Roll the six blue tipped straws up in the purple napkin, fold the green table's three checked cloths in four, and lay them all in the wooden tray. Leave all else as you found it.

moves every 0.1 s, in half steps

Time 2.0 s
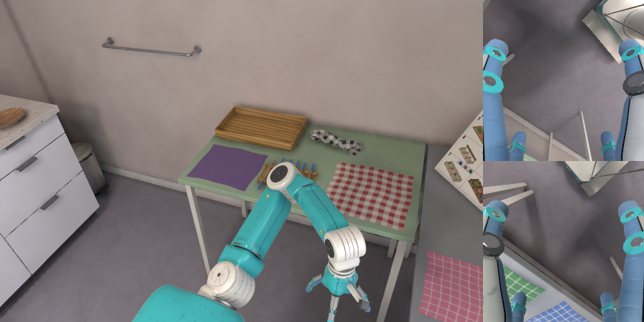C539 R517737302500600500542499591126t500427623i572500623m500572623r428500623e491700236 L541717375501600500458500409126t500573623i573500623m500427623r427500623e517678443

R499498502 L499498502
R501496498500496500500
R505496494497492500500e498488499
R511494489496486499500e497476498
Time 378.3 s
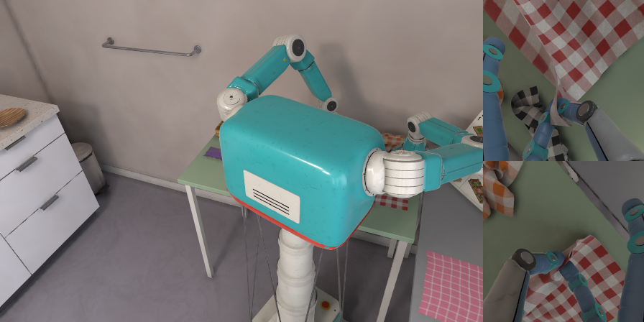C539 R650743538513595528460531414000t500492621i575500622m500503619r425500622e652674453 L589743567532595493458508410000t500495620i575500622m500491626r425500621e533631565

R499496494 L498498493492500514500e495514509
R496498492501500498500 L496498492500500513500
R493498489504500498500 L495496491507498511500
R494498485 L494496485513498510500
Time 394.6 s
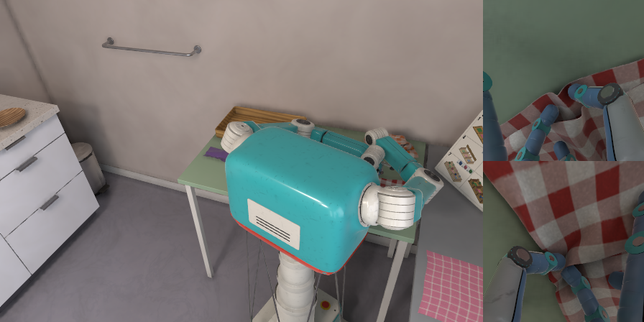C539 R615772543501600500400501501000t500493617i587500616m500506616r417500618e632720472 L602772512500600500401500516018t500515623i596500609m500484623r407500612e542713553

Rr505500503 L497504500t500496501m500504501
Rt500521484i499500501m500472475r505500503 Lt500496500m500504500
R500504500t500523483i496500502m500471475 L499504502500500500500t500495500m500505500
Rm500471474r502500501 Lt500495500m500505500
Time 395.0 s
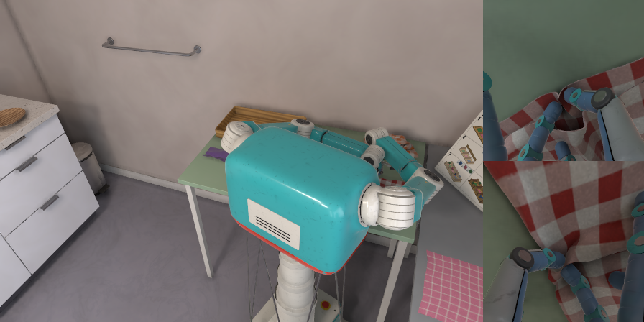C539 R615771543501600500400501501000t500493619i583500618m500505617r422500621e632720472 L602771512500600500401500516006t500509623i596500609m500489623r407500612e542713553

Rt500524482i497500502m500470473 Lt500496500m500504500
R498504499t500525480i497500502m500469471 Lt500496500m500504500
Rr501500500 Lt500496500m500504500
Ri499500500 Lt500497500m500505500
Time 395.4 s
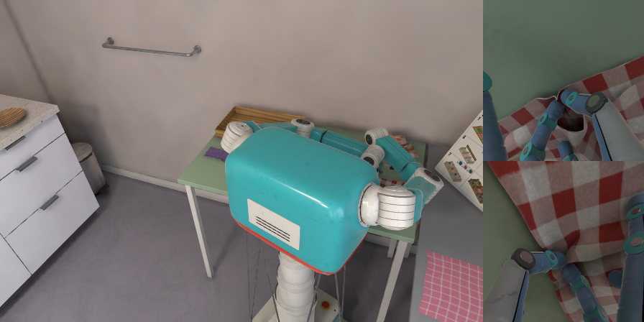C539 R615771543501600500400501501000t500493620i580500620m500506618r423500621e632720472 L602771512500600500401500516001t500506624i596500609m500492624r407500612e542713553

R500504500t500525479m500468469r501500500 Lt500493496m500511494r497500497
Rr501500501 Lt500479485i498500502m500529478r499500499
Ri498500501 Lt500469473i495500504m500540459r502500501
R498504499i497500502 Lt500467470i493500505m500541454r504500503
Lt500468470i494500504r504500503
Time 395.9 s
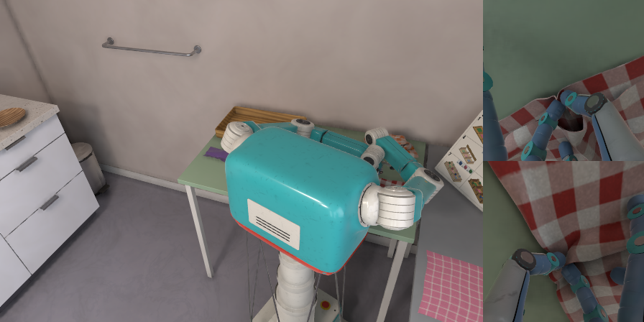C539 R615771543501600500400501501000t500493620i579500621m500506618r424500622e632720472 L602771512500600500401500516000t500505623i591500613m500494623r412500615e542713553

Ri498500501r499500499 Li495500504r502500502
Ri500500499 Li494500504m500540455r501500501
hold
R498502499i499500500r501500500 Li495500503
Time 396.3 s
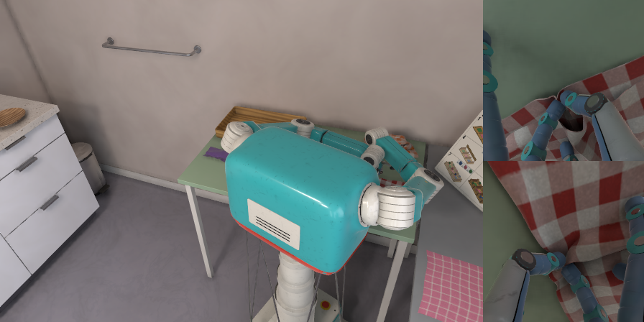C539 R615771543501600500400501501000t500493620i578500621m500506618r423500621e632720472 L602771512500600500401500516000t500505623i584500618m500494623r414500617e542713553

Ri498500501 Li495500503
R500504500 Li495500503
Lr501500500
hold
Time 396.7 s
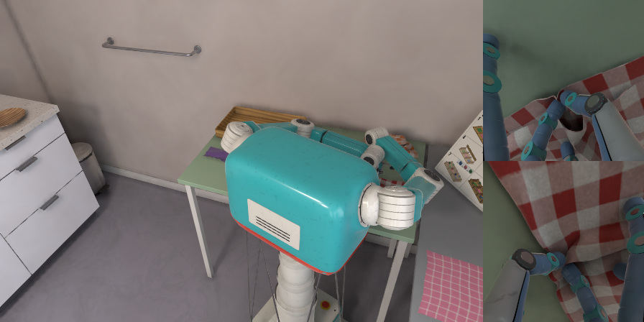C539 R615771543501600500400501501000t500493620i576500621m500506618r425500622e632719472 L602771512500600500401500516000t500505623i579500621m500494623r415500618e542713553

hold
hold
hold
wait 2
R498496499 L500496500
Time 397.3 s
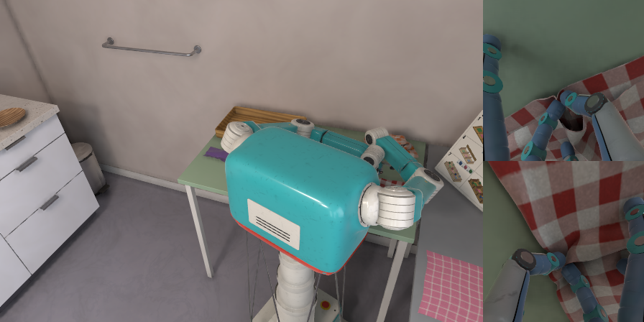C539 R615771543501600500400501501000t500493620i576500621m500506618r425500622e632719472 L602771512500600500401500516000t500505623i578500621m500494623r420500620e542713553

R498486499 L500486500
R500474500 L498474499
R500462497m500468468 L497462500
R500456497 L497456500
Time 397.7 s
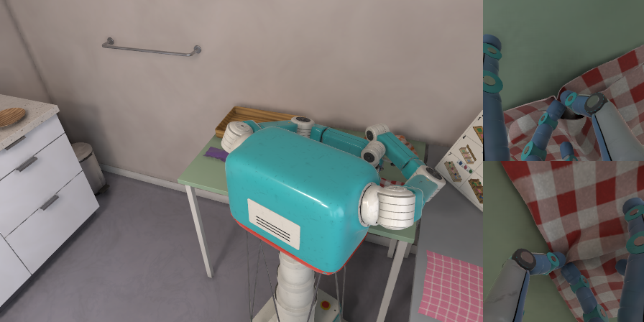C539 R615765542501600500400501501000t500493620i576500622m500506618r425500622e633718472 L602766512500600500401500516000t500505623i578500621m500494623r420500620e543711554

R500452500 L500454500
R500452500 L500454500
R498452499 L500452500
R498450499 L500452500
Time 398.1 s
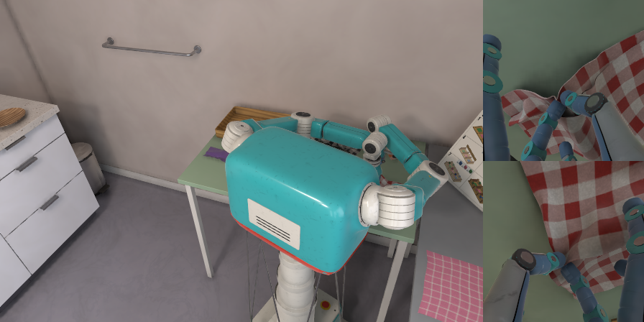C539 R615755543501600500400501500000t500493620i576500622m500506618r425500622e634713473 L602756513500600500401500516000t500505623i578500621m500494623r420500620e543706555

R498450499e511468506 L498452499
R501452498500502500500e515458504 L497452500500502500500
R501452498e515454504 L500452500
R500452500500502500500e512456504 L498452499
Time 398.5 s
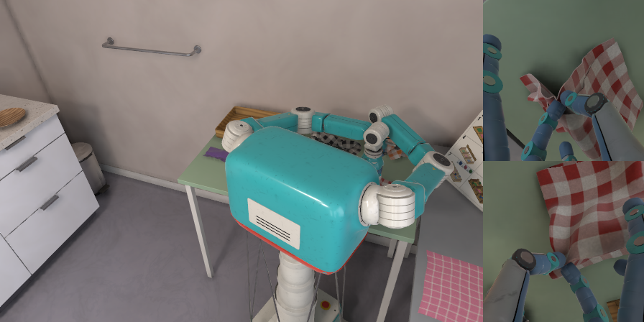C539 R615745543501600500400501501000t500493620i576500622m500506618r425500622e637705474 L602746513500600500401500516000t500505623i578500621m500494623r420500620e544700556

R500452500500504500500e509462505 L497452500500502500500
R500452500e508462503 L497452500
R501452498499504502500e508456503 L498452499
R501452498e509452502 L498452499502502501500e504458501
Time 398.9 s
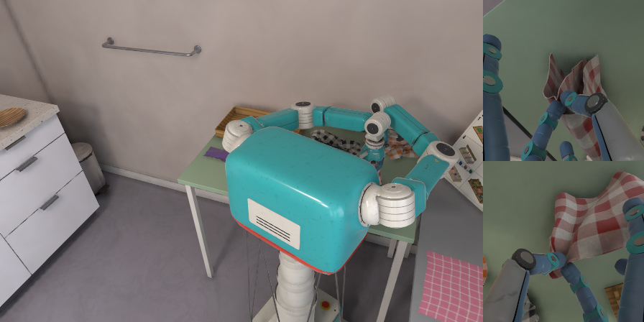C539 R616736543500600500400500504000t500493620i576500622m500506618r425500622e639696475 L602737513500600499402500517000t500505623i578500621m500494623r419500620e545695556

R500452500500504500500e506454502 L498454499e502446504
R500456500e503464500 L500456500500502500500
R498462499500502500500 L499462502
R500468500500502500500 L497470500
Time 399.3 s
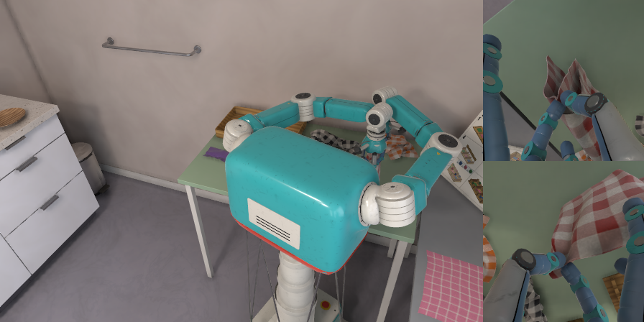C539 R616727543500600500400500506000t500493620i576500622m500506618r425500622e640687476 L602728513500600500402500519000t500505623i578500621m500494623r419500620e546686557

R500476500e503480500 L498476499e496478502
R498486499
L498494499
hold
